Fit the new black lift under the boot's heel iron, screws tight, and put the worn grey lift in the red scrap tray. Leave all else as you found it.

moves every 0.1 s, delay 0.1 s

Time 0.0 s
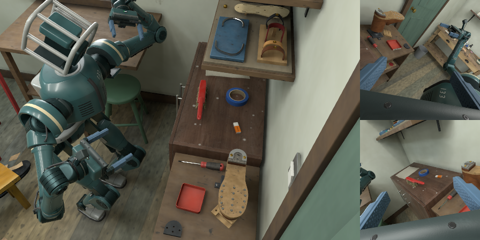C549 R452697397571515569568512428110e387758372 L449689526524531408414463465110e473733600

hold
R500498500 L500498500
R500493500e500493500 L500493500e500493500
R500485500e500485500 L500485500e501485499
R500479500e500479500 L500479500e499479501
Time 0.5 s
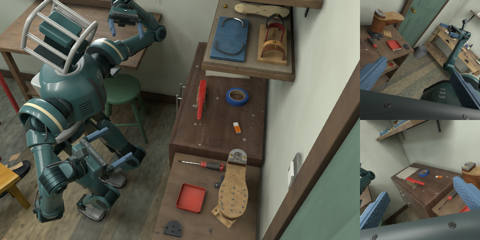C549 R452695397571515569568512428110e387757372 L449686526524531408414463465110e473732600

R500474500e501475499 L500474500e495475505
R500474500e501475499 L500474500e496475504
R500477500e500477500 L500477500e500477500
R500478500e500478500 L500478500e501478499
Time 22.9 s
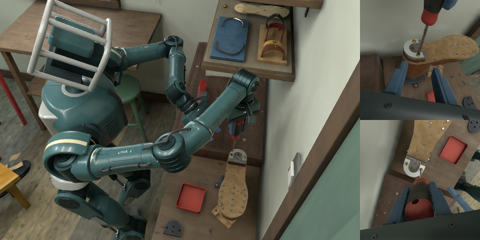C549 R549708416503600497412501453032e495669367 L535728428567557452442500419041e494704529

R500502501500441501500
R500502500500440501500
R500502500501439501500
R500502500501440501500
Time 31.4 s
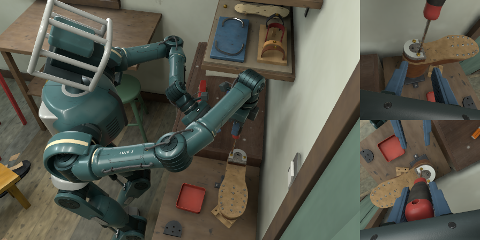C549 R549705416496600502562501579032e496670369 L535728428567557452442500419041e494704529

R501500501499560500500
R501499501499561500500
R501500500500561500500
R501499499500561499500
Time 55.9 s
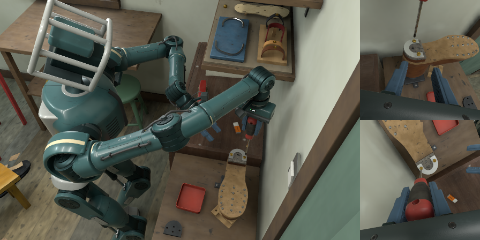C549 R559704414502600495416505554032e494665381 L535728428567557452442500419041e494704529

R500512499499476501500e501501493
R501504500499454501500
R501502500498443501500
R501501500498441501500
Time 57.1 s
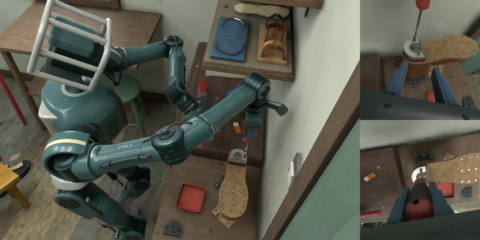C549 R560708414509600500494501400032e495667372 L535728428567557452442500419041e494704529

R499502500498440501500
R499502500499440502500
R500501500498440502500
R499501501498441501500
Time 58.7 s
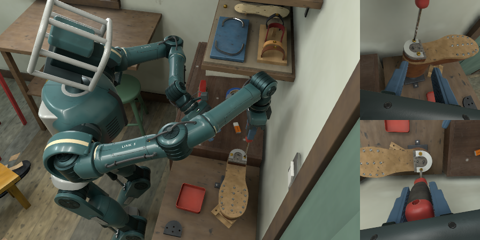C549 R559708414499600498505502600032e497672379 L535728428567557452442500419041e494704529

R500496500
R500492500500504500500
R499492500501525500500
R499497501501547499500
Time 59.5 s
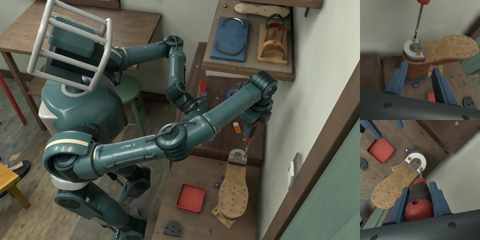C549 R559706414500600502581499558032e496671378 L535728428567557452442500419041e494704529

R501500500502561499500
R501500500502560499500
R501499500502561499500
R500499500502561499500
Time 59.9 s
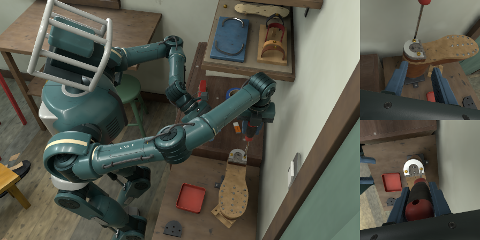C549 R560706414503600504597498474032e496669375 L535728428567557452442500419041e494704529

R500499499502561499500
R501500499502560499500
R501500500502560500500
R500500500502560500500
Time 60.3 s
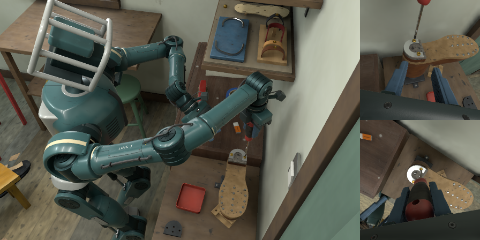C549 R560705414508600503541499409032e495667372 L535728428567557452442500419041e494704529

R500500499501561499500
R500500499501561499500
R500499500502560499500
R500499500502561499500
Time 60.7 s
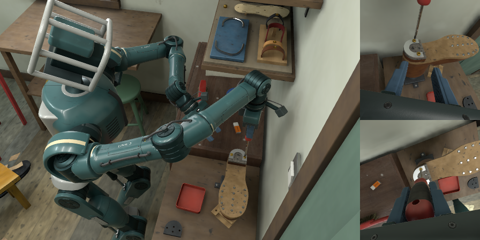C549 R560706414509600498455502411032e494666374 L535728428567557452442500419041e494704529

R499500499502561499500
R499500499502561500500
R499500499502561500500
R499500500502556499500
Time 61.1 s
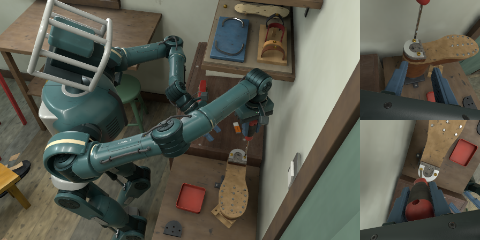C549 R560705413506600495405504468032e494665377 L535728428567557452442500419041e494704529

R499500500501536499500
R500499499500514500500
hold
hold
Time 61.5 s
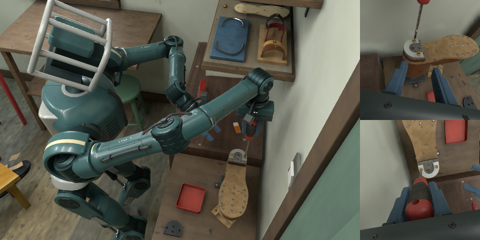C549 R560705413504600494403505522032e494665379 L535728428567557452442500419041e494704529

R500505501
R500509501500495500500e500499497
R501507500499475500500
R501502500499453501500
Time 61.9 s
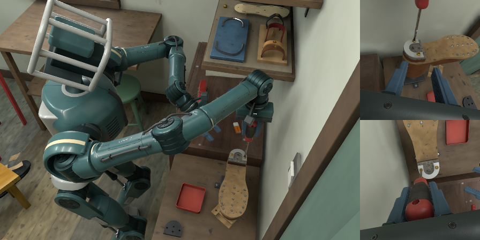C549 R560708414504600494401505516032e494666379 L535728428567557452442500419041e494704529

R501501500498442501500
R501501501498439501500
R501501501498439501500
R501501501499439501500
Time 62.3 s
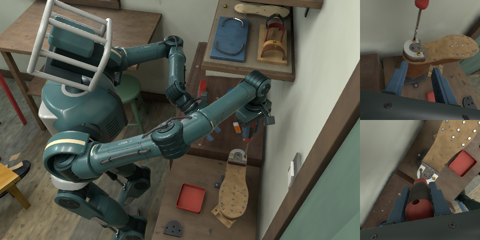C549 R560707414508600496422503437032e494666376 L535728428567557452442500419041e494704529

R500501501499439501500
R500502501499440501500
R500502501499440501500
R500502501498439501500
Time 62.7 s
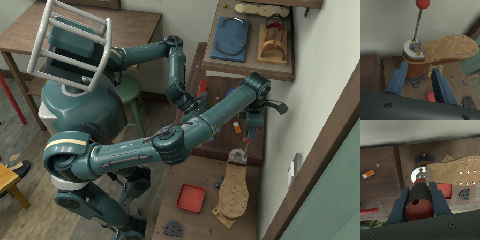C549 R560707414509600500500500400032e495667372 L535728428567557452442500419041e494704529

R499501501498439501500
R499501501499439501500
R499501501499439502500
R499501501498440502500
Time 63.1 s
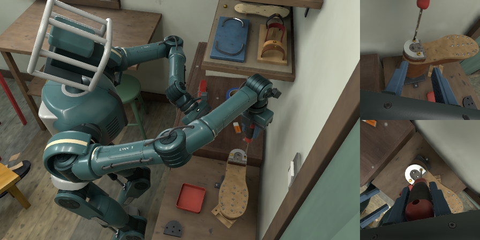C549 R560707414506600504578498437032e495669372 L535728428567557452442500419041e494704529

R499501501498440501500
R499501500498439501500
R499501500499439501500
R499501500498439501500
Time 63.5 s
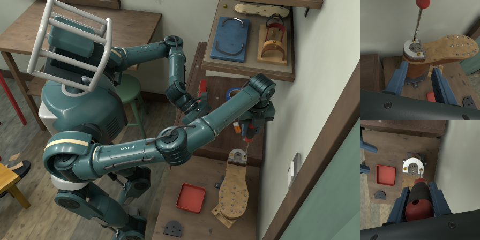C549 R560707414502600504598498520032e496671375 L535728428567557452442500418041e494704529

R499501500498439501500
R500501499498439501500
R500501499498440501500
R500500500498443501500
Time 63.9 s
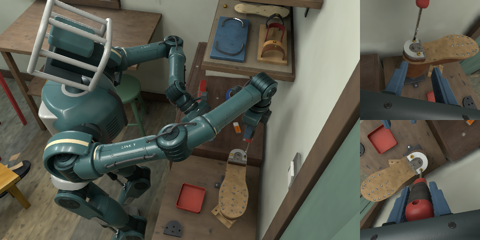C549 R559707414499600501546500589032e497672378 L535728428567557452442500419041e494704529

R500496500499464501500
R500492500500491500500
R500492500501523500500
R500497501501547500500
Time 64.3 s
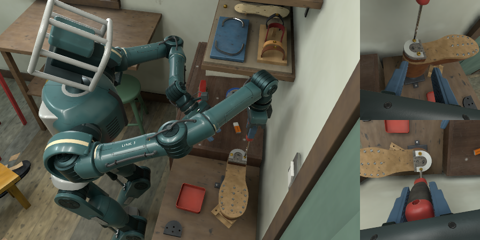C549 R559706414499600499510501599032e496672381 L535728428567557452442500419041e494704529

R500500501501558499500
R500500500502560499500
R500499500502560499500e498495489
R501499500502560499500
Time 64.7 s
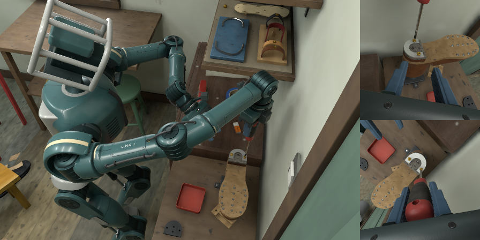C549 R559705414500600503581499559032e496671379 L535728428567557452442500419041e494704529

R501500501502561499500
R501500500502561499500
R501500500502561499500
R500499500502561499500
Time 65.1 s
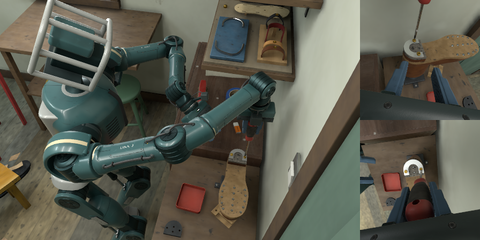C549 R560705414504600504597497474032e496669375 L535728428567557452442500419041e494704529

R501500500502561499500
R501500499502561500500
R500500499502561500500
R500499500502560499500
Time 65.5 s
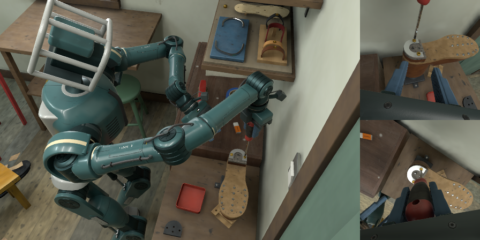C549 R560705414507600503541499409032e495668373 L535728428567557452442500419041e494704529

R500499499502561499500
R500500499502561499500
R500500499502561499500
R500499500501561500500e497494511
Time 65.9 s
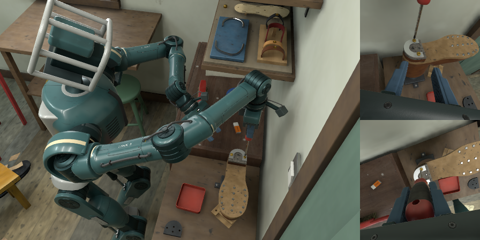C549 R560705414509600499455503411032e495666373 L535728428567557452442500419041e494704529

R499499499502561500500
R499500500502561499500
R499500499502560499500
R499500499501557500500
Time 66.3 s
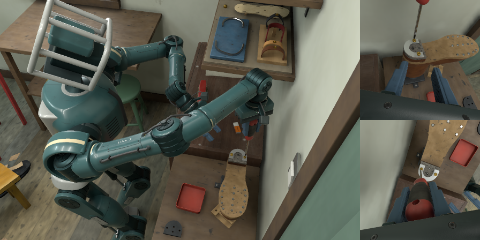C549 R560705414506600495402505479032e494665377 L535728428567557452442500419041e494703529

R500499500501536500500
R500500500500514500500
hold
R500500500500500500500
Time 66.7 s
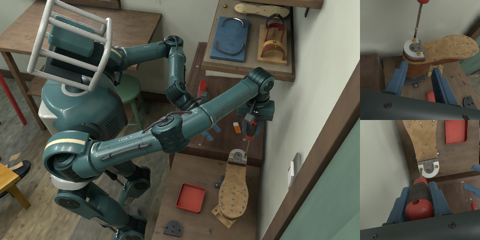C549 R560705413503600494402505521032e494665380 L535728428567557452442500419041e494703529

R500501500
R500505500
R500508500500496500500
R500506500499476500500
R501502500499453500500
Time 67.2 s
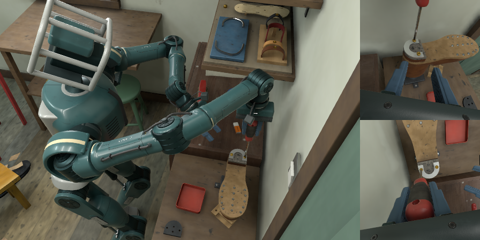C549 R560707413504600494402505520032e494665379 L535728428567557452442500419041e494703529

R501501500498441501500
R501501501498440501500
R501501501498440501500
R500501501499439501500
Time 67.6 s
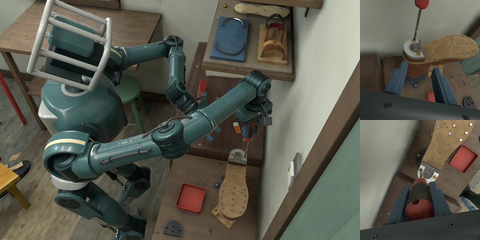C549 R560707414507600495416504446032e494666375 L535728428567557452442500419041e494703529

R500501501499439501500
R500501501499439501500
R500501501498439501500
R500501501498439501500
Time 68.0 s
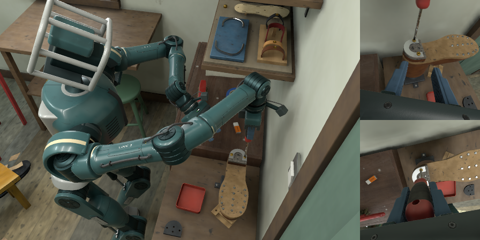C549 R560707414509600500489501401032e495667372 L535728428567557452442500419041e494703529

R499501501498439501500
R499501501499439501500
R499501500499439502500
R499501500498439502500
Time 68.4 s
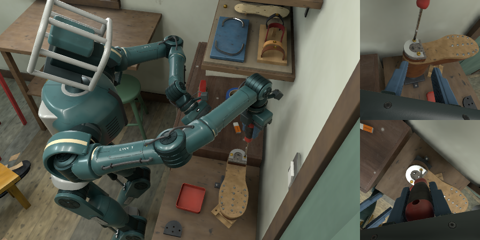C549 R560707414507600503562498421032e496669371 L535728428567557452442500419041e494703529

R499501501498439501500
R499501500498439501500
R499501500498439501500
R499501500498439501500
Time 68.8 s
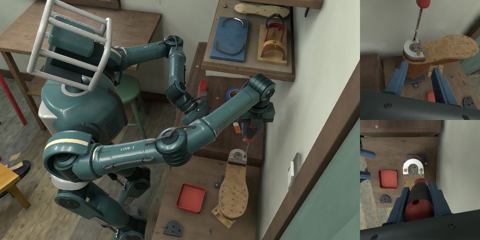C549 R560707414502600504600497509032e496671374 L535728428567557452442500418041e494703529

R499501500498440501500
R500501499498439501500
R500501499498438502500
R500500499498444501500
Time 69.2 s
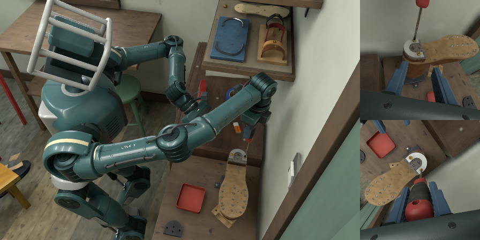C549 R559707414499600501555500583032e497672378 L535728428567557452442500419041e494703529

R500496500499464501500
R500492500500490500500
R500492500500522500500
R500497500501547499500
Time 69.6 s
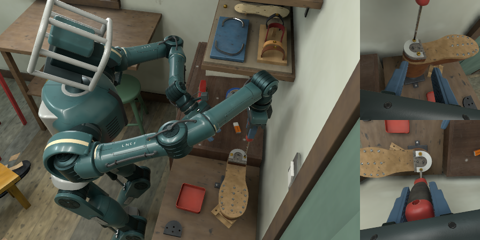C549 R559706414498600499507501600032e497672381 L535728428567557452442500419041e494703529

R500500501502559499500
R500500500502561499500
R500500501502560499500e499496492
R501499501502561499500
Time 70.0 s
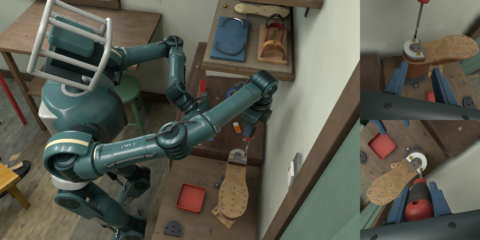C549 R559705414499600502574499567032e496671379 L535728428567557452442500419041e494703529

R501499500503560499500
R501499500502560499500
R501500500502561500500
R500500500502560500500
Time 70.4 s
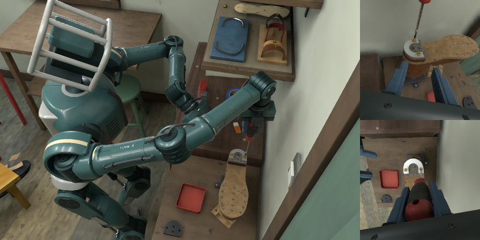C549 R560705414503600504599497485032e496670375 L535728428567557452442500419041e494704529

R501500499502561499500
R501500499502561499500
R500500500502561499500
R500499500502561499500
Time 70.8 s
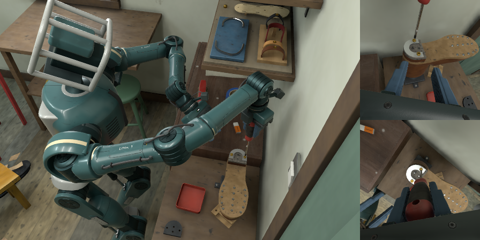C549 R560705414507600503551499414032e495668373 L535728428567557452442500419041e494704529

R500499499502561499500
R500500499502560500500e498493507
R500500499501560500500
R500499500501561499500
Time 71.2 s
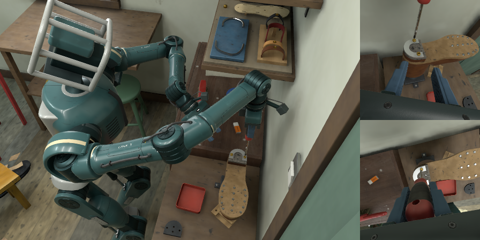C549 R560705414509600499466502406032e494666374 L535728428567557452442500419041e494704529

R499500499502561499500
R499500499502561499500
R499499499502561500500
R499499500502557500500
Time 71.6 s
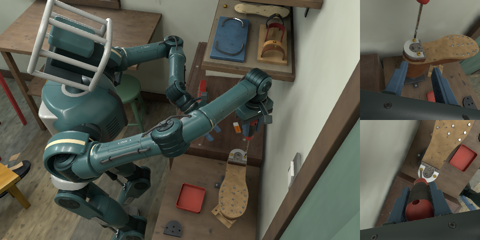C549 R560705413507600495410504457032e494665377 L535728428567557452442500419041e494704529

R499500500501536499500
R500500500500514500500
R500500500500502500500
hold
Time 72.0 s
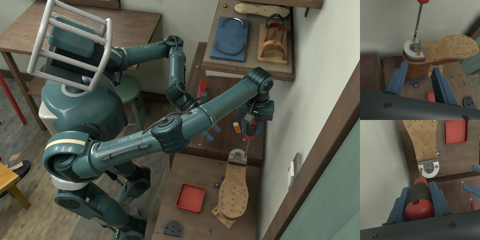C549 R560705413504600494402505522032e494665380 L535728428567557452442500419041e494704529

hold
R500504500
R500508500500496500500
R501507500499476500500
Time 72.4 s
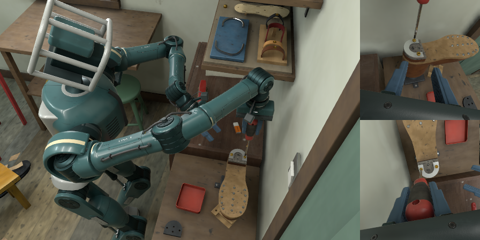C549 R560705413504600494402505521032e494665380 L535728428567557452442500419041e494704529

R501503500499453501500
R501501500498441501500
R501501501498439501500
R501501501498440501500
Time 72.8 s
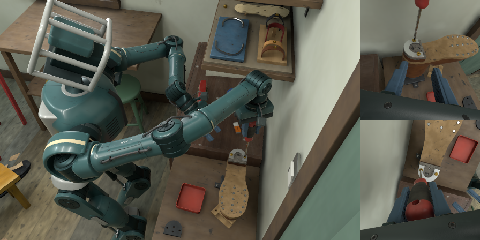C549 R560707414506600495406504465032e494666377 L535728428567557452442500419041e494704529

R500501501499439501500
R500501501499439501500
R500501501499439501500
R500501501498439501500
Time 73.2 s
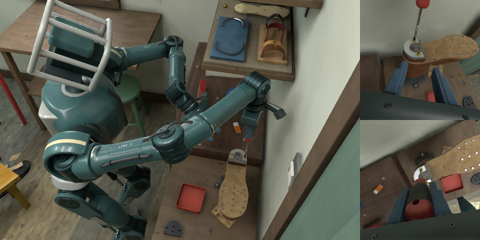C549 R560707414509600499467502406032e495667373 L535728428567557452442500419041e494704529

R500501501498440501500
R500501501499440501500
R499501501499439501500
R499501501499439501500
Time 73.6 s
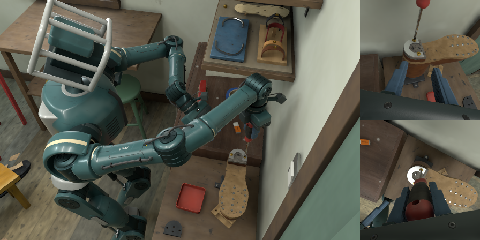C549 R560707414508600502543499410032e495669372 L535728428567557452442500419041e494704529

R499501501499439501500
R499501501498439501500
R499501501498439501500
R499501500498440501500
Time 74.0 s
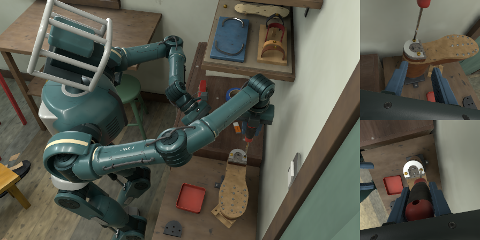C549 R560707414503600504599497487032e496671374 L535728428567557452442500418041e494704529

R499501500499440501500
R499501500499439501500
R500501500498439501500
R500501500498439501500
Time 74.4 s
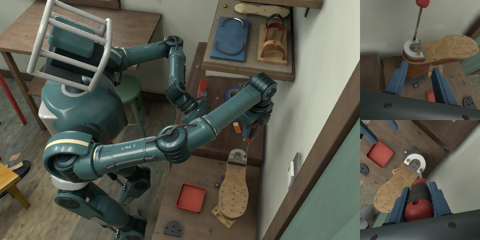C549 R559707414500600502572499569032e497672377 L535728428567557452442500419041e494704529

R500500500498443501500
R500496499499464501500
R500492500500490501500
R500492500501522500500
